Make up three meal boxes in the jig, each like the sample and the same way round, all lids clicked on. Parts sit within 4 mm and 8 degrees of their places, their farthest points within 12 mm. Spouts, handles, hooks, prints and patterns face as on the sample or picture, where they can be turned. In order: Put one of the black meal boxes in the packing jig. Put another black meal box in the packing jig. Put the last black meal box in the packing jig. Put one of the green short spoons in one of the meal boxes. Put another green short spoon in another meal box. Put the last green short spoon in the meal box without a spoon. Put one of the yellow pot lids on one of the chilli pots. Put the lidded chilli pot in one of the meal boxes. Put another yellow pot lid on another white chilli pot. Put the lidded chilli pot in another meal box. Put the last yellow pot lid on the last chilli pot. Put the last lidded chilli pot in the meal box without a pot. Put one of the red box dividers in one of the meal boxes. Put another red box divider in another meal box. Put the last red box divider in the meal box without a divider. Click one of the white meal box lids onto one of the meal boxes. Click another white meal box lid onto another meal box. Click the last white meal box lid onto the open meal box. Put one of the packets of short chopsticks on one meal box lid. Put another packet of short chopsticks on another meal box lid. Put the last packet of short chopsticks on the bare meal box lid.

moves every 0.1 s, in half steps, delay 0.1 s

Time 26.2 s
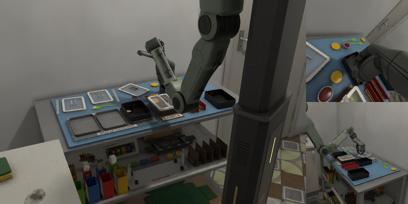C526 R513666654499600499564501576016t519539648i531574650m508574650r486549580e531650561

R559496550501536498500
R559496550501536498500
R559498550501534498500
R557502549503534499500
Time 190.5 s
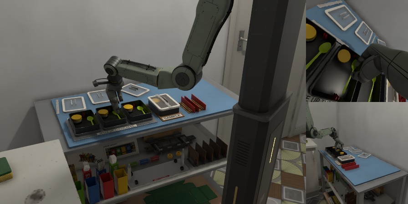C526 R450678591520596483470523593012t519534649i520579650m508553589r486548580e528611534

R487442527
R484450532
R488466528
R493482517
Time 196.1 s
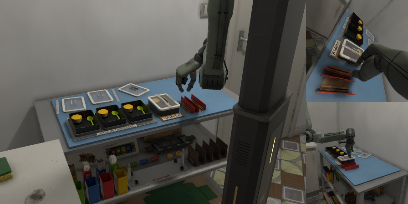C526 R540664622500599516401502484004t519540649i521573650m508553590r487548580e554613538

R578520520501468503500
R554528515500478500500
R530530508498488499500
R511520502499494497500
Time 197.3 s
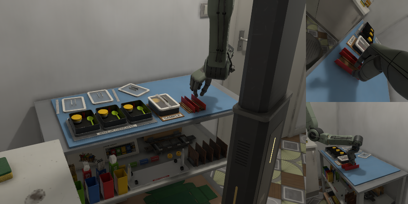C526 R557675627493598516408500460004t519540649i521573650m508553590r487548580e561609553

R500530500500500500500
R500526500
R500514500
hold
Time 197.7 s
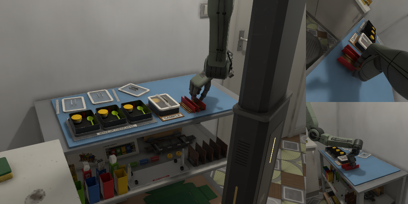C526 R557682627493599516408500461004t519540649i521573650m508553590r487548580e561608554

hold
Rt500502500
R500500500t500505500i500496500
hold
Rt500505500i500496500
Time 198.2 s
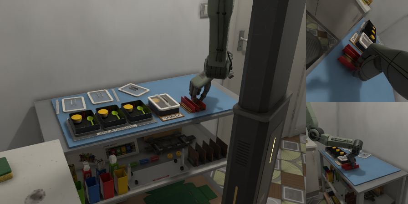C526 R557682626493599516408500461002t520541649i521572650m508553590r487548580e561608554

Rt500504500i501496500
Rt500504500i501496500
Rt500504500i501496500
Rt500500499i500499500
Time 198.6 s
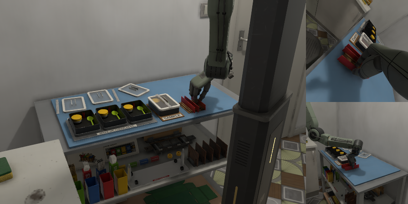C526 R557682627493599516408500461000t520547649i522567650m508553590r487548580e561608554

Rt500504498i500496498m500500499r500500499
Rt501508497i501493497m500499496r500500496
Ri501492497
Ri501493498m500500496r500500496
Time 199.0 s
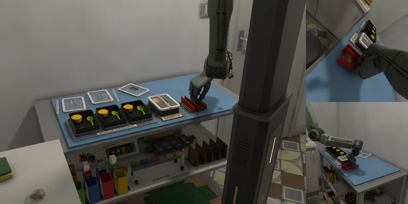C526 R557682627493599516408500461000t520548648i522566650m508552587r487548577e561608554

Rm500500496r500500497
Rm500500496r500500497
Rm500500496r500500497
R500498500m500500496r500501497
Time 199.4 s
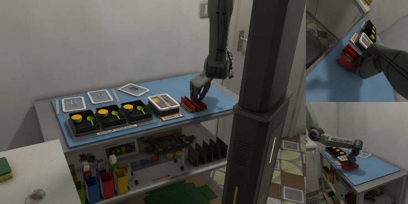C526 R557682627493599516408500461000t520548648i522565650m508552583r487549574e561608554

R500486500
R500472500m500500496r500501497
R500456500
R495442497
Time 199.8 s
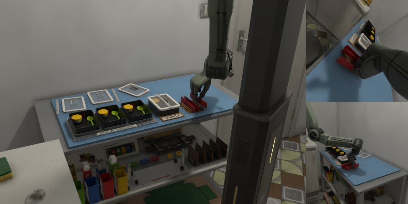C526 R557679627493598516408500461000t520548648i522565650m508552579r487550571e561609553

R474440489499500502500m500502498r500501498
R449450480500502504500
R427468471501502505500
R413484466501502505500
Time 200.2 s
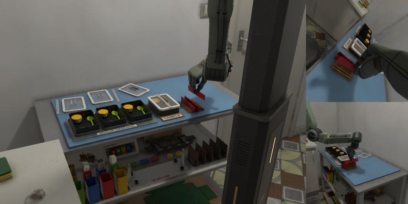C526 R551666625492598516408499461000t520548648i522565650m508554576r487551568e559610549

R405492464500504507500
R405494464500504507500
R408494463500502507500
R408494463500502507500
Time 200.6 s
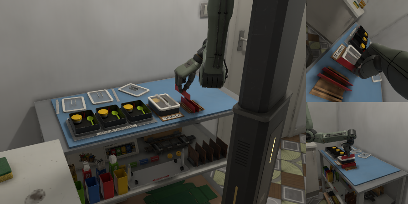C526 R531664617489598517407496464000t520548648i522565650m508554576r487551567e553613538

R406494462501504510500
R406492462501504510500
R406492462502502508500
R405494464502502508500
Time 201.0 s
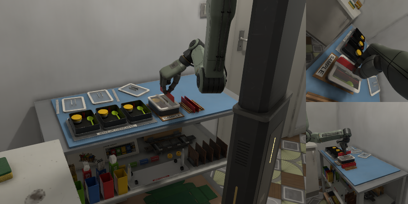C526 R511662609485597518406492466000t520548648i522565650m508554576r487551567e551614528

R405496464502504508500
R408498463500504507500
R413508466500504507500
R423522469502502508500
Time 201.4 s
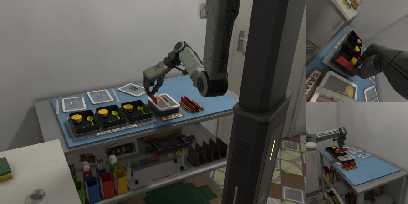C526 R488661600482596520406489468000t520548648i522565650m508554576r487551567e551614521

R449532480
R478534490500500504500
R493522496
hold
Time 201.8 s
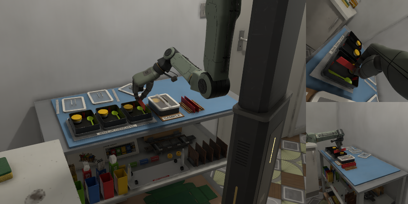C526 R479666597479596521406486469000t520548648i522565650m508554576r487551567e552614520

hold
R500504500501498503500
R500510500500496504500
R501514503500496504500
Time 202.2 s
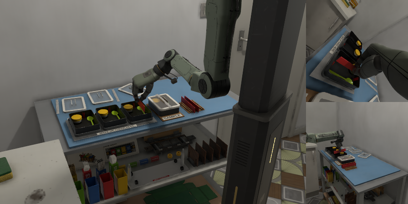C526 R479668597478595521406485468000t520548648i522565650m508554576r487551567e552614520

R502514501
R501514498
R500514496498500499500
R499514497495500497500
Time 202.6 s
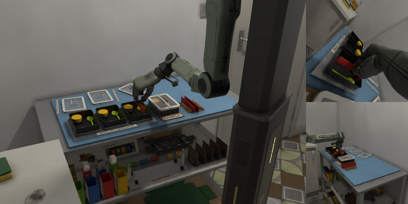C526 R479671597475595520407483466000t520548648i522565650m508554576r487551567e552614521

R499512502491500495500
R499514506487500495500
R498516503487500495500
R498510503493500496500
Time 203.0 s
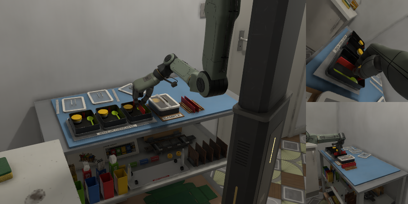C526 R479674596478597514407484467000t520548648i522565650m508554576r487551567e550614524

hold
hold
hold
R500510500
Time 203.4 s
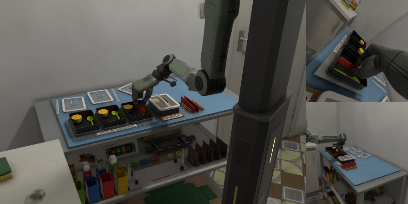C526 R478675597480597511407484468000t520548648i522565650m508554576r487551567e549614526

R500520500
R499524502
R499520502
R500512500
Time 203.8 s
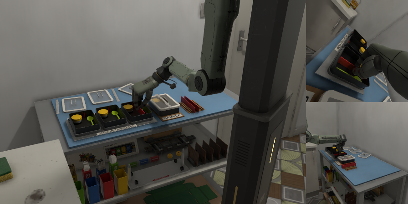C526 R478679597480597511407484468000t520548648i522565650m508554576r487551567e549614527

hold
hold
R497498498503502490500t501505498i501495498r500501500
R494496499507504481500t500502499i500498499
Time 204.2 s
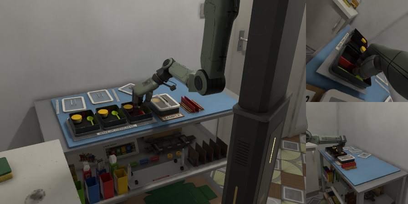C526 R478680597480597511407484468000t520548648i522565650m508554576r487551567e549614527

R496496500505502484500t500499500i500501500r500499500
R498496499r500499500
R500486500t500499500i500501500
R500476500t500499500i500501500
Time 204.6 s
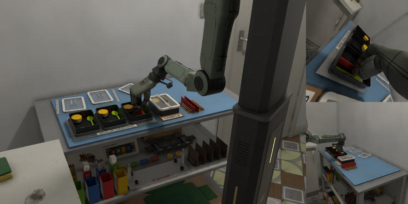C526 R478680597490599514405495469000t519547648i522567650m508554576r487550568e549614527

R500472500t500497500i499503500
R501474498
R501484498m500500502r500499503
Rt500498500m500496505r500499506
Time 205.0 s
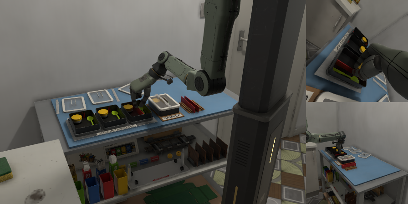C526 R478674597490598514405495469000t519544648i522569650m508554576r487550567e549614526

Ri500501500m500499506r500500508
Rm500499509r500499507
Rm500501507r500499506
Rm500500506
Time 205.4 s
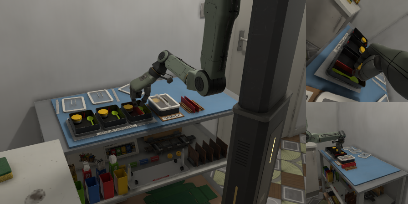C526 R478674597490599514405495469000t519542648i522570650m508552582r487549575e549614526

R500496500
R500478500m500500503r500500501
R503460502
R523448509499500497500
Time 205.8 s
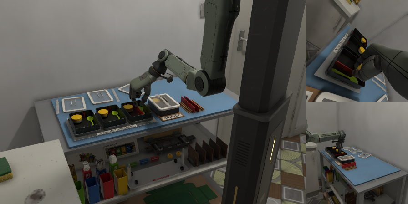C526 R478671597490599514405494469000t519542648i522570650m508552588r487548579e549614526

R546448517500498493500t501499500i500501500
R570470527497498489500t501503499i501497499m500500499r500500499
R589496533496496486500t500500501i500500501m499500500r500500501
R597508536496496484500t500502500i500498500m500500499r499500500
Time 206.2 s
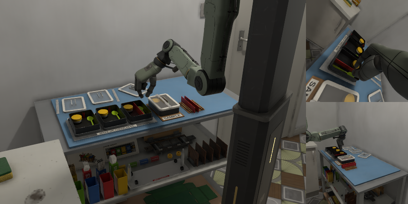C526 R488662600494599513405498468000t520543648i522570650m508552589r487548579e549614527

R599510537497496482500t500505499i500495499m500500497r500500498
R599510537497496482500t500499500i500501500m500500501r500500501
R598510534497496482500r500500501
R598510534497498482500m500500502
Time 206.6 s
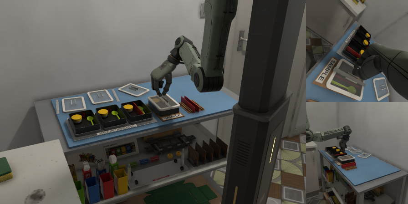C526 R509664608505599511407508465000t520546648i522567649m508552588r486548578e549613533

R597512536498498483500
R594516534497496485500
R584520530497498485500
R559526522500498488500
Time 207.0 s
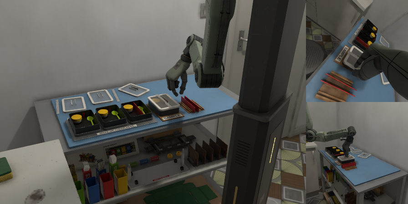C526 R531666615515598509409517463000t519542649i522570650m508552590r486548580e551612541

R533530510500498493500
R514520504
hold
hold
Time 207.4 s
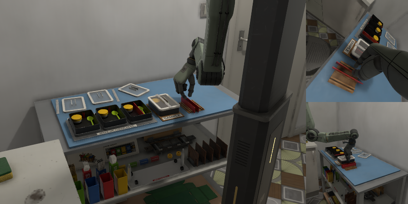C526 R540672618520598508410522462000t519542649i522570650m508552590r486548580e552612544

R500512500
R500524500
R501526498
R502522501
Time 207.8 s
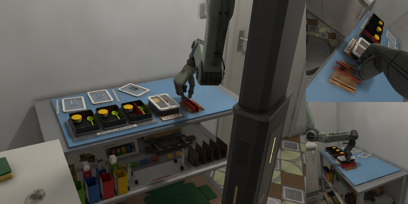C526 R540675618520598508410522462000t519542649i522570650m508552590r486548580e552612544

R500520500
R500516500
R501516498
R500514500
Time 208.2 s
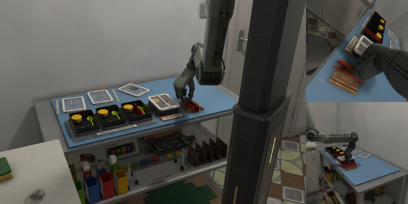C526 R540679618521598508410522462000t519542649i522570650m508552590r486548580e552612544

R500510500
R498508499
R498506499
R498506499
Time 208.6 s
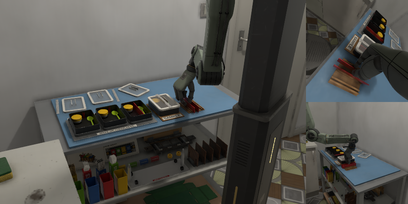C526 R540681618521597508410522462000t519542649i522570650m508552590r486548580e552612544

hold
hold
Rt500502500i500498500
Rt500505500i500495500
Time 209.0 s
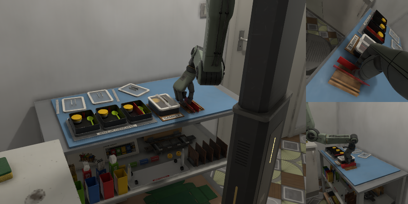C526 R540682618521597509410522462000t519542649i522570650m508552590r486548580e552612544

hold
Rt500505500i500495500
Rt500504500i501495500
Rt500502499i501496499r500500499
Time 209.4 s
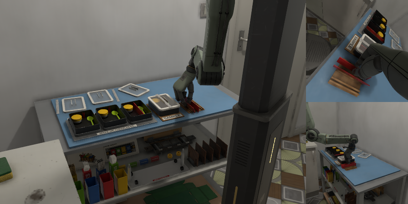C526 R540682618521597509410522462000t520547649i522566651m508552590r486548580e552612544

Rt500506497i501493497m500500497r500500497
Rt501509496i501491496m500499496r500500496
Rt501509497i501493497
R500498500i501492497m500500496r500500497
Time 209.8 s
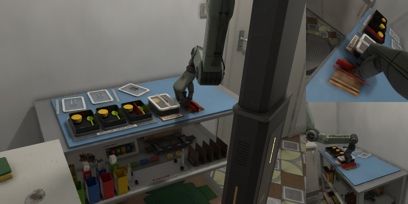C526 R540682618521597509410522462000t519547648i522564650m508552587r486548577e552612544

R500486500m500500496r500500497
R500470500m500500496r500500497
R498452499m500500496r500501497
R494440499m500500496r500501497
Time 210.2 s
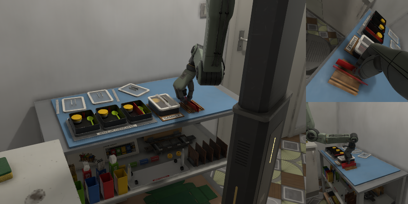C526 R540679618520597509410522462000t519547648i522564650m508552582r486548574e552612544

R471440490499502502500
R445450480499502506500m500501497r500501497
R422470471499502509500
R410486464498502511500
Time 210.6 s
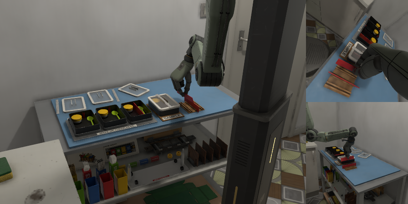C526 R534666616519598509409521463000t519547648i522564650m508552578r486550570e551612542

R405492464497502512500m500501498r500501498
R404494465497502512500
R405494464497502512500
R405494464499504513500
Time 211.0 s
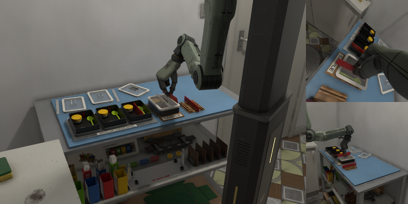C526 R511664607511599507408513464000t519547648i522564650m508554576r486551567e548613535

R405494464499504513500
R404494463499504513500
R403492464499502513500
R405492464498502515500
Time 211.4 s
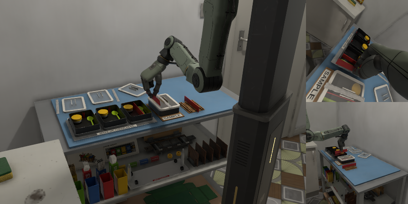C526 R492662600504600507406506466000t519547648i522564650m508554576r486551567e547613532

R405494464498504515500
R405494464499504513500
R404494463499504513500
R405498464499504513500
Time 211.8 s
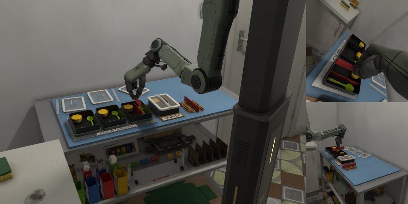C526 R471661592495600506405498468000t519547648i522564650m508554576r486551567e546613531

R411508467499504513500
R420520470500502512500
R448530482499502509500
R477534491
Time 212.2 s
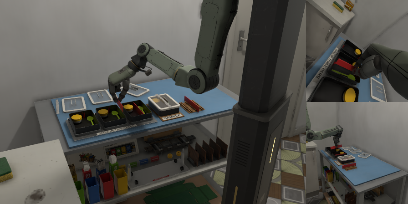C526 R451662585488599506405490471000t519547648i522564650m508554576r486551567e543613531

R492524498
Rt502508498r500501500
hold
hold
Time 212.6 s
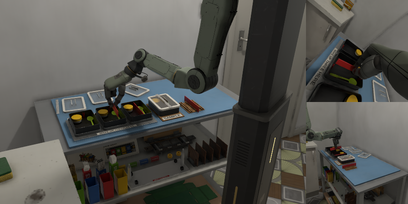C526 R448667584486599505405488471000t519547648i522564650m508554576r486552567e542613532

R500504500500498504500
R502508501499496506500
R502514501
R500514500499498502500
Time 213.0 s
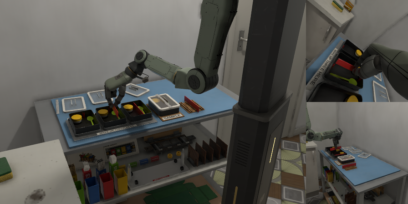C526 R448668584483598505406485470000t520547648i522564650m508554576r486552567e543613532

R501516498
R502514497
R501514498497500498500
R499514502490500497500
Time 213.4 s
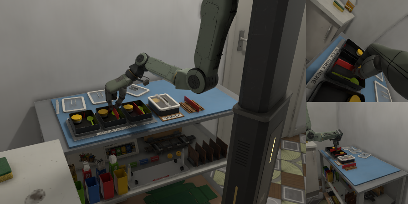C526 R448671583483598504406485469000t520547648i522564650m508554576r486552567e543613532

R497514505487500495500
R497516505488500493500
R498512503
hold
